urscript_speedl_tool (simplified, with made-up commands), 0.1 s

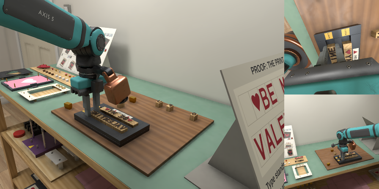R -153 306 612, 0 100 0, 65 0 76, 23. Camera 351, 1 37 93, 100 -3 0

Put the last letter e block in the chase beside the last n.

speedl(in_tool([0.000, 0.000, 0.000, 0.00, 0.00, 0.00]), a=5)
rq_move(255)
